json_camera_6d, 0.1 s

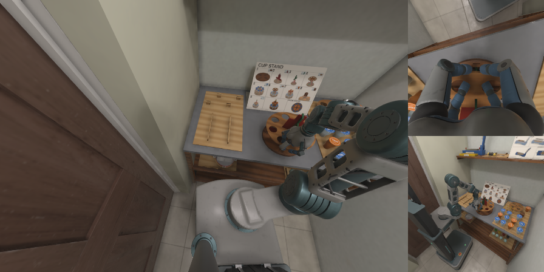R 444 56 718, 4 48 88, -35 -82 46, 37, tips 0 -24 155, 24 0 156, 0 32 157, -32 0 158. Base. Camera 732, 0 -54 -84
{"arm": {"position": [0.444, 0.056, 0.718], "rotation": [-0.936, 0.325, -0.132, -0.349, -0.815, 0.462], "gripper": 0.037, "thumb": [0.000, -0.024, 0.155], "index": [0.024, 0.000, 0.156], "middle": [0.000, 0.032, 0.157], "ring": [-0.032, 0.000, 0.158]}, "base": [0.000, 0.000, 0.000]}

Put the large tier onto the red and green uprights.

{"arm": {"position": [0.444, 0.065, 0.733], "rotation": [-0.936, 0.329, -0.128, -0.350, -0.817, 0.458], "gripper": 0.022, "thumb": [-0.001, -0.015, 0.152], "index": [0.009, 0.010, 0.149], "middle": [-0.009, -0.007, 0.133], "ring": [0.008, 0.008, 0.133]}, "base": [0.000, 0.000, 0.000]}
